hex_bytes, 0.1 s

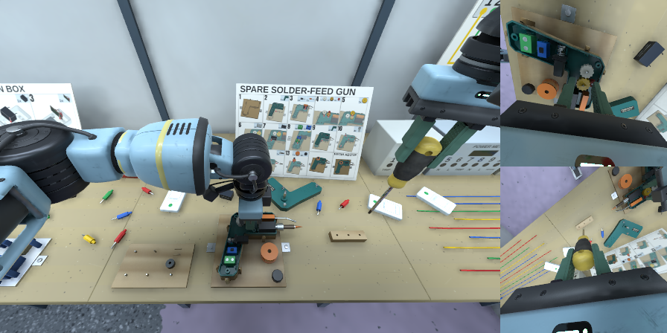R 263 196 219, -1 100 -1, -94 0 33, 31. L 0 436 247, -1 100 0, -1 0 100, 31. Base. Head 0 45. Camera 498, 0 71 71, 100 0 0

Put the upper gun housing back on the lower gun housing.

800800800800800800FF27FF8007B88008008005A4800800800800800
